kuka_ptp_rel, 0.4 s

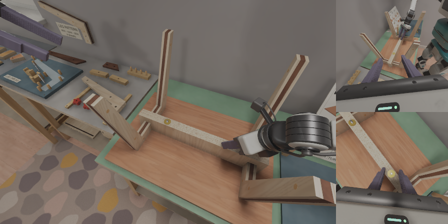R joints 86 68 -111 133 -131 58 58, 414 -225 114, 42 15 -90, 34 -94 0, 47. L joints 106 61 -95 66 -32 91 -77, 513 288 411, 3 -82 -57, -100 -3 0, 66. Torso joints 390. Base. Head 0 50. Camera 147 0 595, 65 0 -76, 0 -100 0

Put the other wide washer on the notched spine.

R: PTP_REL {A1 1.59, A2 1.34, A3 1.03, A4 1.23, A5 2.57, A6 1.18, A7 -1.52}
R: GRIP(47.7)
L: PTP_REL {A1 0.05, A2 0.08, A3 0.01, A4 0.16, A5 -0.02, A6 -0.05, A7 0.07}
